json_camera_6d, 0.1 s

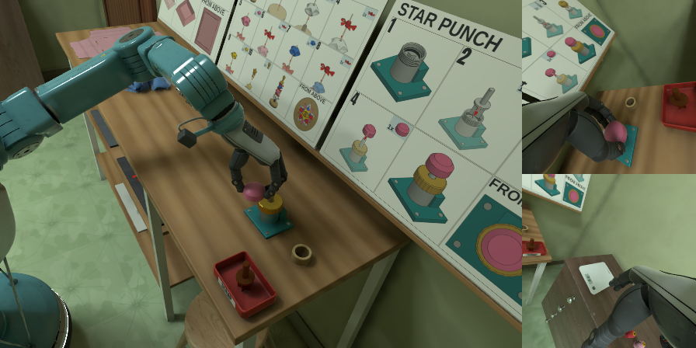R -305 104 320, -8 76 64, 84 40 -37, 96, tips 15 -12 123, 21 106 124, 4 106 125. L -11 27 695, -8 76 64, -99 -13 3, 35, tips 16 -21 124, 24 -71 125, 6 -71 125. Base. Camera 581, 8 -76 -64
{"right": {"position": [-0.305, 0.104, 0.320], "rotation": [0.540, -0.508, 0.671, 0.838, 0.398, -0.373], "gripper": 0.096, "thumb": [0.015, -0.012, 0.123], "index": [0.021, 0.106, 0.124], "middle": [0.004, 0.106, 0.125]}, "left": {"position": [-0.011, 0.027, 0.695], "rotation": [-0.107, 0.634, -0.766, -0.991, -0.130, 0.032], "gripper": 0.035, "thumb": [0.016, -0.021, 0.124], "index": [0.024, -0.071, 0.125], "middle": [0.006, -0.071, 0.125]}, "base": [0.000, 0.000, 0.000]}

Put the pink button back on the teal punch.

{"right": {"position": [-0.305, 0.104, 0.320], "rotation": [0.540, -0.508, 0.671, 0.838, 0.398, -0.373], "gripper": 0.096, "thumb": [0.015, -0.012, 0.123], "index": [0.021, 0.106, 0.124], "middle": [0.004, 0.106, 0.125]}, "left": {"position": [0.015, 0.016, 0.714], "rotation": [-0.107, 0.635, -0.765, -0.991, -0.126, 0.033], "gripper": 0.020, "thumb": [0.016, -0.030, 0.123], "index": [0.023, -0.066, 0.124], "middle": [0.006, -0.066, 0.124]}, "base": [0.000, 0.000, -0.001]}
